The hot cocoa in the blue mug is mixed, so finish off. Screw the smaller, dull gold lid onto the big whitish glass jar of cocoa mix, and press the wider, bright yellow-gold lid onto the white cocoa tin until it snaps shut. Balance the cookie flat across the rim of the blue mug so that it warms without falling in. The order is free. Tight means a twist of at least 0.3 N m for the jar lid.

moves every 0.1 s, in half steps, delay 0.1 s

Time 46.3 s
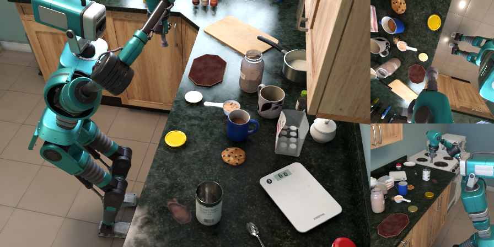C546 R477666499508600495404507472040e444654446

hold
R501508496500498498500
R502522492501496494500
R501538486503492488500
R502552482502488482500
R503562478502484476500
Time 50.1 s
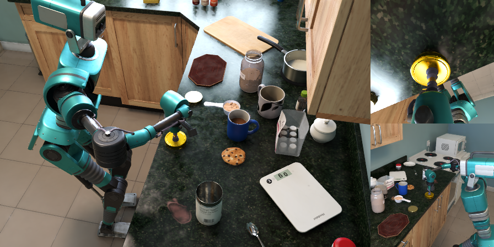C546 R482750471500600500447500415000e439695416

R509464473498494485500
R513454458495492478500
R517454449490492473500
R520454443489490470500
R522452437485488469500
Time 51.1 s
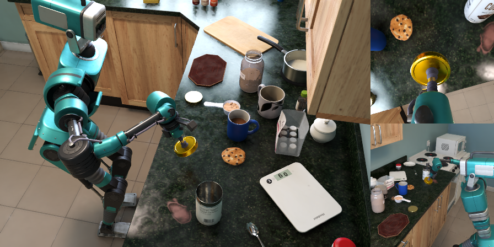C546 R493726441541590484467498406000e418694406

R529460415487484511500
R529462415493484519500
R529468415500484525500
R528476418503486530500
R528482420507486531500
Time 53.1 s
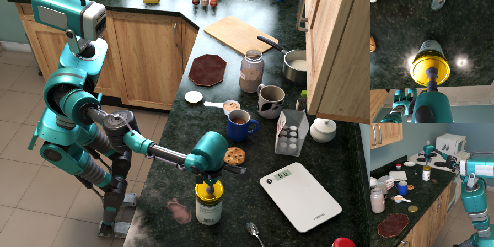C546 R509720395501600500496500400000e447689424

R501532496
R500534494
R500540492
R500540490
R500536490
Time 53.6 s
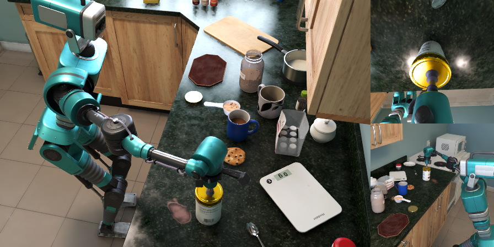C546 R510724395501600500497500400000e447690423

hold
R500536490
hold
R500536490500500502530
hold
hold
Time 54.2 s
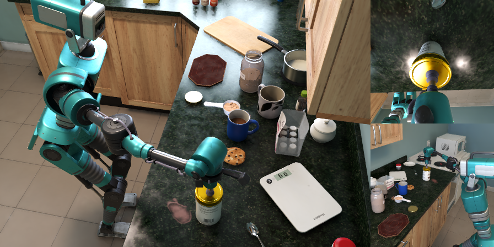C546 R510724395501600500497500400000e447690423

hold
hold
hold
R500534490
R500522490
R500506492
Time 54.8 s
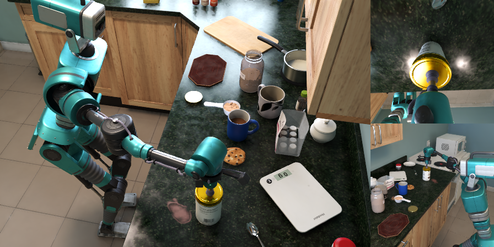C546 R510724395501600500497500400040e447690423

R501476496498500500500
R504448507497498495500
R513450532491492485500
R522472553485488478500
R526498562482486475500
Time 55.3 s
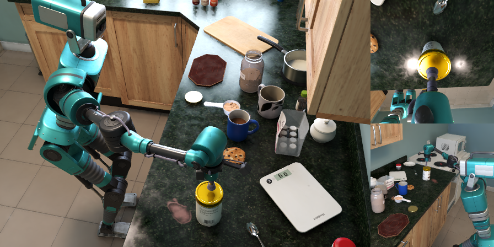C546 R512715399508599494500494400040e441686420

R527516566483486475500e463504474
R529530573487482476500
R533538576491480479500
R535544577493478488500
R534544580497476497500
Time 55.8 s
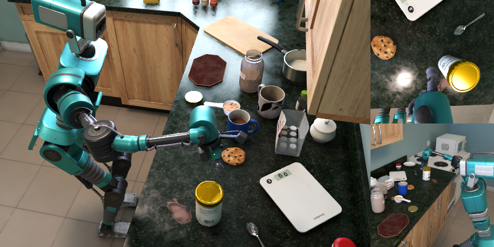C546 R520721419531594485514480403040e437689416

R532544578502478509500
R533544576506480518500
R532542572508482525500
R529536567510484527500
R524530560508486527500
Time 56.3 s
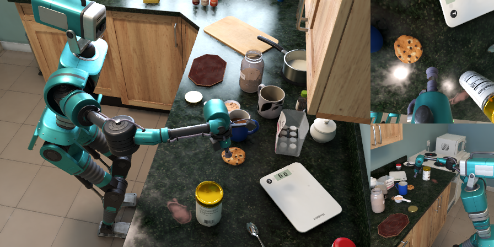C546 R528733440520598494535487407040e453693429

R522526553506488524500
R517520541504492517500
R511512530503496511500
R507506514
hold
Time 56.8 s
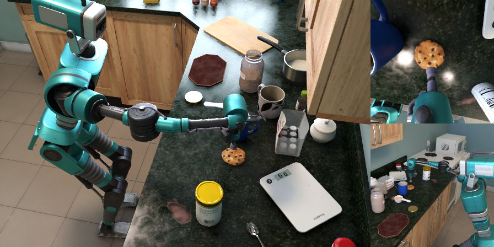C546 R533738452503600499544498410040e462696442

R500500500
hold
R500502500500500500460
R500512500
R502522500
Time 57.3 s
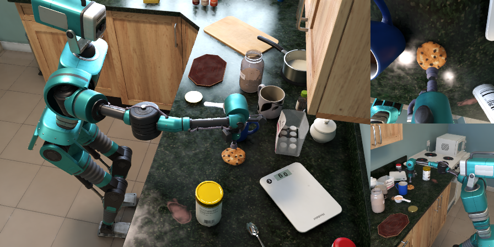C546 R533739452503600499544498410040e462696442

R504534501
R503542503
R501538502
R501530502
R500522500
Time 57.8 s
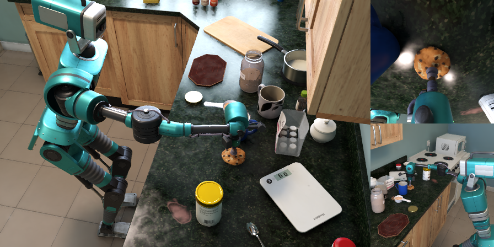C546 R534749453503600499544498410000e463701443

R500518500
hold
hold
hold
R500490498498498500500
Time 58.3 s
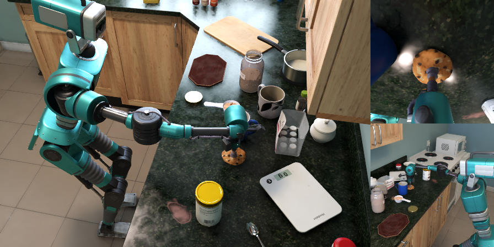C546 R534751453503600499544498410000e463702443

R500474500499498496500
R500458502499496487500
R498446501497492481500
R499434504494488476500
R500426508492486473500e471456468
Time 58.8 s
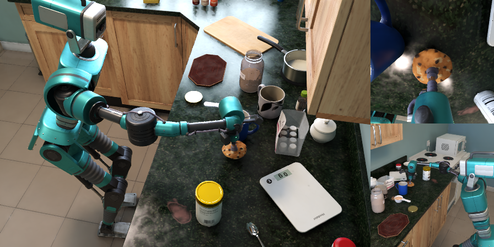C546 R534738453517598497549488413000e458695436

R501420513493482478500e476456480
R505416522494480484500
R509422539497480495500
R515434555498480508500
R519470566500480518500
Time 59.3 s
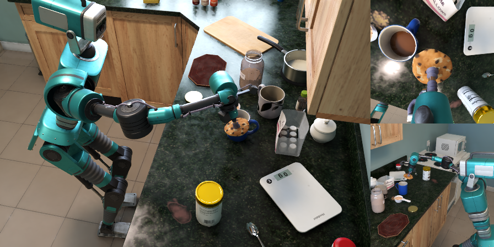C546 R535717462527596497562480424000e458685439

R520500571502482525500
R515520564502486525500
R512526552501490523500
R509524537500494516500
R506518524500496510500
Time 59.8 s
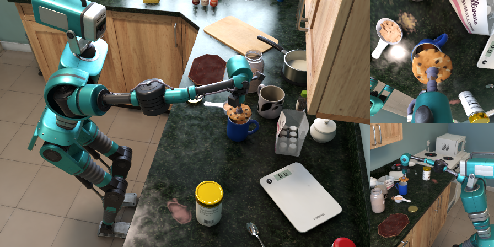C546 R539721478506600500574495432000e469688463

R503510511
hold
R500500500
hold
R500500500
R500508500501500502500
